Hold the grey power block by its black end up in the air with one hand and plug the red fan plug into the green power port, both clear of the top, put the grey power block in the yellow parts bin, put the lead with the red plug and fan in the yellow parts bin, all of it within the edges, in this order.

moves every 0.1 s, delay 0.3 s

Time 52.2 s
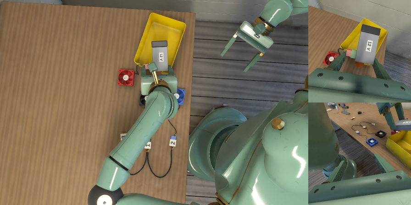C585 R568728305448553433418491557085e666680337 L499731303491577563599503511077e466679207

L505500508494482495500
R501500500 L505500507494482495500
L505501506495483495500
L505501506495483494500
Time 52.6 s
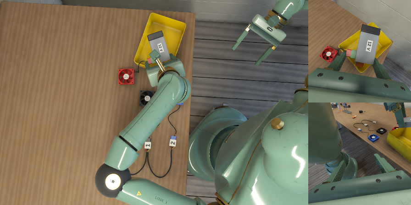C585 R574728308448553432418492556085e670676333 L501731308481582554593498537077e471676219

L504501506495483494500
L505501506494482495500
L505500506494482495500
L505500506494482495500
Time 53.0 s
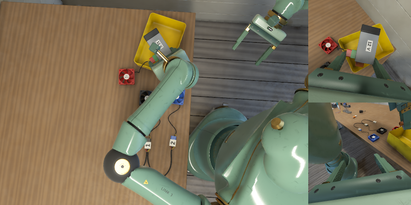C585 R574729308449553432418492556085e670676333 L503732310476588541581495559077e477675228

L505500507495483495500
L505501507495483495500
L505501507495483495500
L505500506495483495500
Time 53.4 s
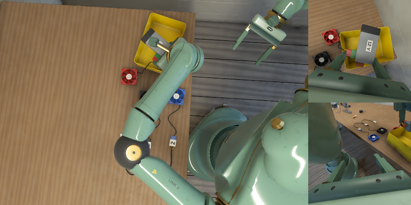C585 R574729308449553432418492556085e670676333 L505733313474593526562496578077e484674236

L506500505495484495500
L505500504496488496500
L504500502498492498500
hold
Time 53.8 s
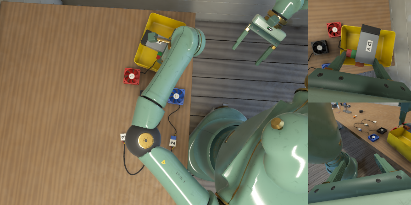C585 R574729308449553432418492556085e670676333 L507733316476596512541499591077e491675243

L501499500500499500500
hold
hold
L500499499
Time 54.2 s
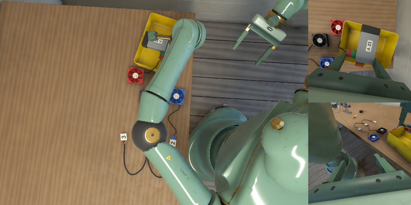C585 R574729308449553432418492556085e670676333 L508733317477597509534500594077e493675245

hold
hold
hold
hold
hold
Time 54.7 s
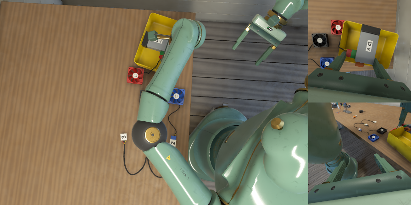C585 R574729308449553432418492556085e670676333 L508733317477597508534500594077e493675245

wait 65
L500504500
L499511500
L499520500
L499527500
L500530499
L500531499
L500529499
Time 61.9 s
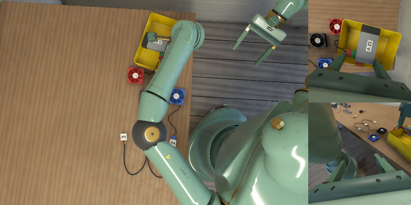C585 R574729308449553432418492556085e670676333 L508740317477597508534500594077e493680245

L500525500
L500519500
L500514500
L501510499
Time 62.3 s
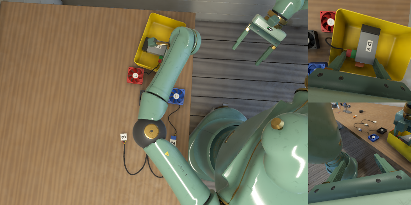C585 R574729308449553432418492556085e670676333 L508752317477597508534500594077e493687246

L501507499500500499510
L500503499500500498505
L500501500
hold
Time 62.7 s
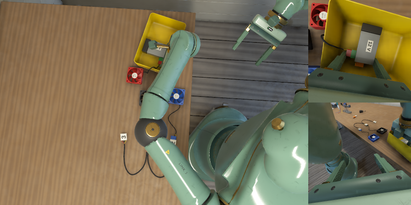C585 R574729308449553432418492556085e670676333 L508757317476597509534500594077e494690246

hold
hold
hold
L500493499
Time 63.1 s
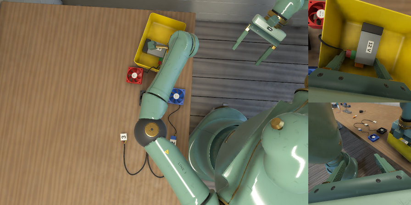C585 R574729308449553432418492556085e670676333 L508758317478597509534500594082e494690246

L501485499
L501472500
L500463500500501500496
L498461498499503500500
L496466497499506499500
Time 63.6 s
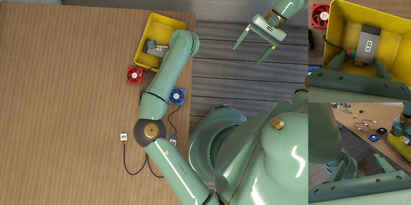C585 R574729308449553432418492556085e670676333 L508752317478597509534499594082e493687245

L492478495499511497500
L489489493499515496500
L486497491498518496500
L486499490498519495500
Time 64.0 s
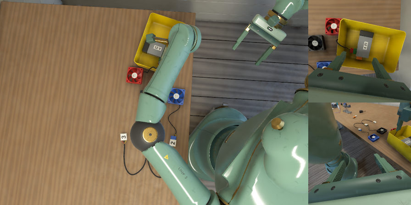C585 R574729308449553432418492556085e670676333 L506739316480597510542500591078e491678243

L486500490498519495500
L486500490499519495500
L486500491498519495500
L486499491498520495500
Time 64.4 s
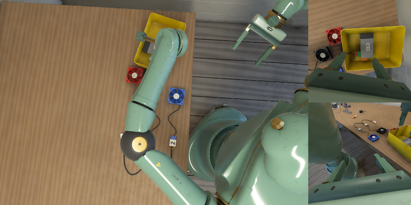C585 R574729308449553432418492556085e670676333 L500738312489599511565499576078e484678237

L486499490498520495500
L486500489499519495500
L486500489499519495500
L486500490498519495500
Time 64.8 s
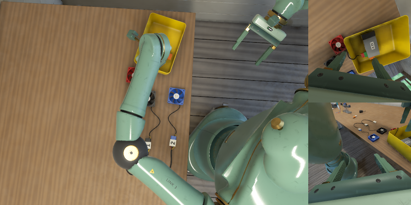C585 R574729308449553432418492556085e670676333 L494738308499600510584495555078e480678232

L486500490498519496500
L486500490498519496500
L485500489498520495500
L486500489498520495500
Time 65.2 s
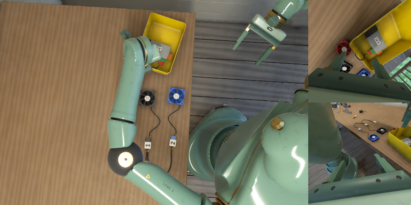C585 R574729308449553432418492556085e670676333 L488738304508599506595490530078e477679229

L486500489499519495500
L486501489499519496500
L487505490499517496500
L490510493499513497500
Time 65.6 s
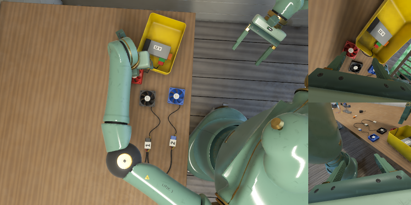C585 R574729308449553432418492556085e670676333 L482739300516599500599484503078e476679228

L494515495499507498500
L498515498499503500500
L500509499
hold
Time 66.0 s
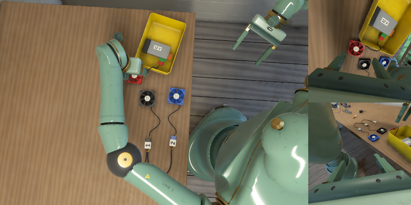C585 R574729308449553432418492556085e670676333 L477743297520598495597479485078e477681228

hold
hold
L501503500
L501507500
L501514499501500500500
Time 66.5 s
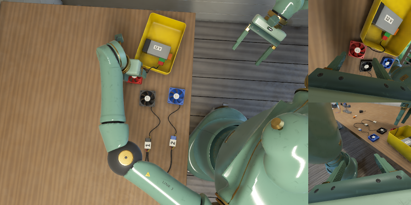C585 R574729308449553432418492556085e670676333 L477745297520598494597480484078e477682229

L500519499
L501522499502500500500
L501521499
L501516499
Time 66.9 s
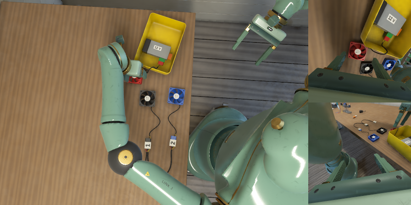C585 R574729308449553432418492556085e670676333 L477750297520598495597480484078e476685228

L500511499
hold
hold
hold
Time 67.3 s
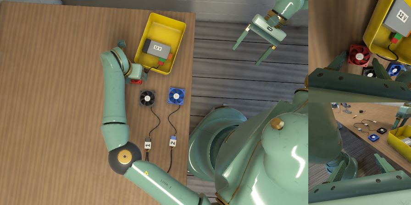C585 R574729308449553432418492556085e670676333 L478758297520598496596480483078e476689228

L500500500501500500460
L500500500501500500460
L500499499500500500460
L500499499500500500490
L501499500500500500490
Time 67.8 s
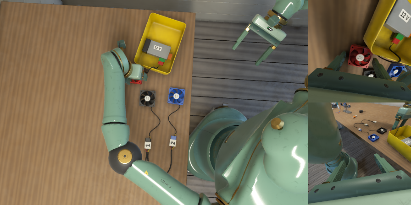C585 R574729308449553432418492556085e670676333 L478758297520598497597480483059e476690227

L501500500500500500490
hold
hold
L500499499
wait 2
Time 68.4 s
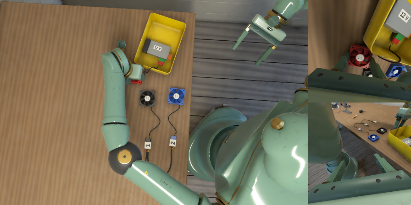C585 R574729308449553432418492556085e670676333 L478758296520598497596480483059e476690228

hold
L500494499500501501500
L499486498500503501500
L499473496501506501500
L499464495501509501500
L499462496502512502500
L501467499502513502500
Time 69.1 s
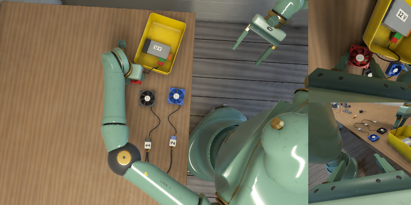C585 R574729308449553432418492556085e670676333 L477754296519598496596481480059e475686226

L504476503502515502500
L506485508502517502500
L508493512502518502500
L509497515502519502500
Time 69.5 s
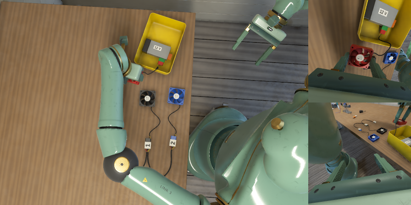C585 R574729308449553432418492556085e670676333 L477740295515599496592484463059e475677225

L510499516503519503500
L510500516503519503500
L509500516503518503500
L509500516503519503500
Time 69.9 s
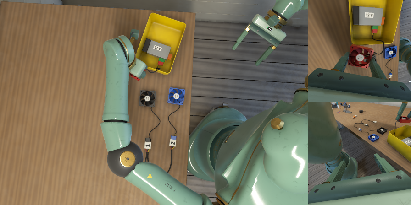C585 R574729308449553432418492556085e670676333 L481737300511599495579488440059e480675231

L510499516503519503500
L510499515503519502500
L510499516503519502500
L510500516503519503500
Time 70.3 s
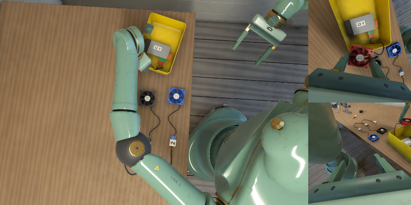C585 R574729308449553432418492556085e670676333 L485738307506600497560494420059e485675237

L510500516504519503500
L510499516504519503500
L510499516503518502500
L510499517503519502500
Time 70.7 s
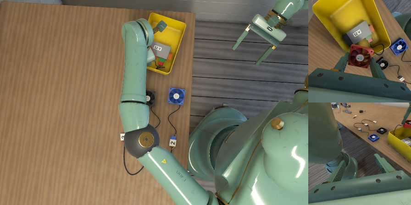C585 R574729308449553432418492556085e670676333 L489738314502600500536499407059e490676242

L510500516503518502500
L509499514503517503500
L507499510502513502500
L504499507501508501500
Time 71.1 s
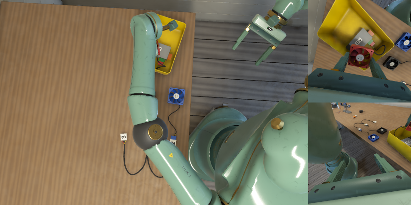C585 R574729308449553432418492556085e670676333 L493737321500600504509504400059e496677247

L502500503501504501500
hold
hold
hold
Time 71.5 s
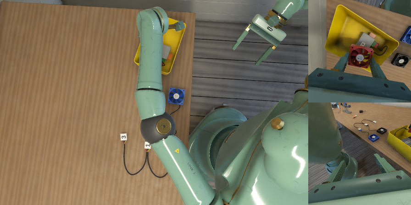C585 R574729308449553432418492556085e670676333 L495737325498600506492506400059e499677249

L500503499
L500508499
L500516498
L500521498501500500500
